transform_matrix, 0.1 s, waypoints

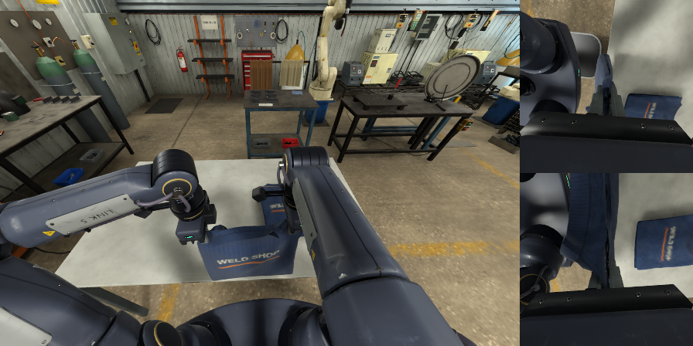R 286 -116 1179, 0 -1 -100, 100 1 0, 8. L 286 115 1179, 0 -1 -100, 100 1 0, 10. Base. Camera 52 -5 1608, 73 -8 -68, -10 -99 0
right matrix: -0.014 1.000 -0.002 0.286 1.000 0.014 -0.009 -0.116 -0.009 -0.003 -1.000 1.179; gripper: 0.008
left matrix: -0.008 1.000 0.003 0.286 1.000 0.008 -0.006 0.115 -0.006 0.003 -1.000 1.179; gripper: 0.010
base: 0.000 0.000 0.000

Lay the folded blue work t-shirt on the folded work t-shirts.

right matrix: -0.013 1.000 -0.001 0.288 1.000 0.013 -0.001 -0.119 -0.001 -0.001 -1.000 1.178; gripper: 0.006
left matrix: -0.009 1.000 0.000 0.287 1.000 0.009 -0.004 0.113 -0.004 0.000 -1.000 1.179; gripper: 0.008
base: 0.040 -0.045 0.007
